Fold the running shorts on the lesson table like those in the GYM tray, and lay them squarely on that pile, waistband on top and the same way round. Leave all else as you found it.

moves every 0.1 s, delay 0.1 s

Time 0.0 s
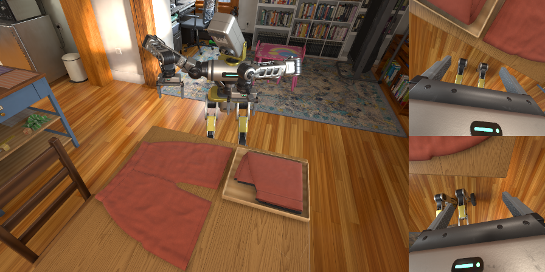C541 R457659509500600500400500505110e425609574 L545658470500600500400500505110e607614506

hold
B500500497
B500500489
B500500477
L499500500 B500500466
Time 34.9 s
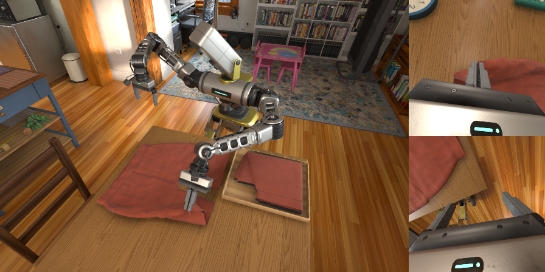C541 R426658497500600500413500549110e427605569 L487681355474577441409500541004e567635417

R500500499500499500500 L475500515500505500500e483497504 B506500524
L475499515500505500500 B506500523
R499500502 L473499515500505500500 B506500523
L475500514500504500500 B506500522
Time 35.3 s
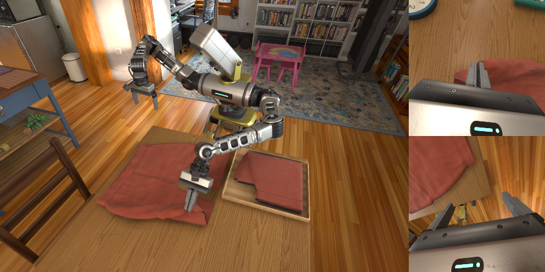C541 R427658487500600500409500541110e424605559 L487680355474577441409500541004e567635418

R499500501500501500500 L476500513500504500500 B506500521
R499500502 L477500513500505500500 B505500520
L478500512500504500500 B505500519
R500500502 L479500512500504500500 B504500517
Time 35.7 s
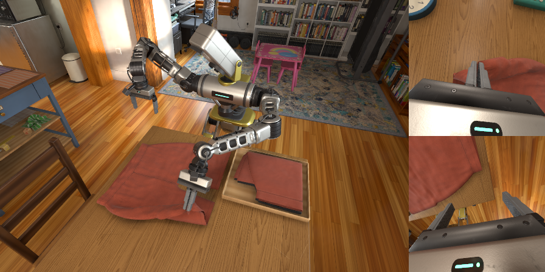C541 R428659478500600500407500536110e421606550 L486681355474577442409500541004e566636419

R499500502500501500500 L480500511500504500500e487498504 B504500516
R499500503 L481500510500503500500 B504500514
R499500503 L483499509500503500500 B503500513
R499500503 L485501508500503500500 B503500511
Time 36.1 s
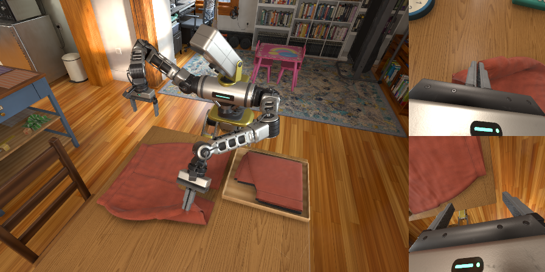C541 R430658472500600500405500532110e419606543 L485680356473577442409500542004e564636421

R499500503499501500500 L487500507500503500500 B502500509
R498500503 L488500506500502500500 B502500507
R498500503500501500500 L489499506500502500500 B501500505
R499500503 L492499504
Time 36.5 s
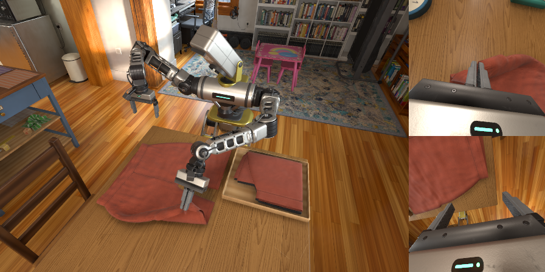C541 R430659470500600499405500531110e417607541 L483681356473577442410500543004e562637421

R499500504500501500500 L494500503500501500500
R498500504 L495500502
R499500502500501500500 L497500500
R499500501 L498500500500501500500
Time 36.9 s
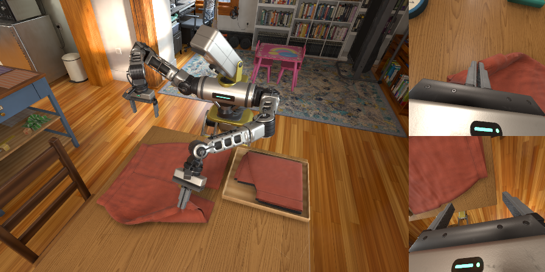C541 R430659471500600499405500531110e417609542 L481680357472577442410500544004e560637422

hold
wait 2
L500500500
R499500500
R495500500498502499500
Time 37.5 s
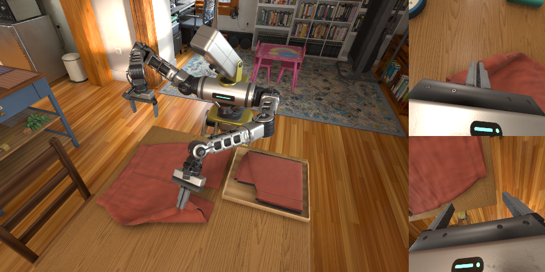C541 R429659471500600500405500532110e417609542 L480680357471577443411500545004e560637422

R491500499497503498500
R487500499495505498500e498507508
R484501498494506498500e498509511
R480502498493507497500e496514512
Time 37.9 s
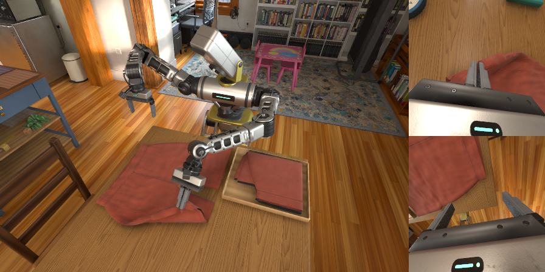C541 R426659470502600495407504536110e415611544 L480681357471577443411500545004e560637422

R477503498492508496500e494519513
R474505498491509495500e494521513
R472508497491509494500e493524512
R471511495490509494500e493527510
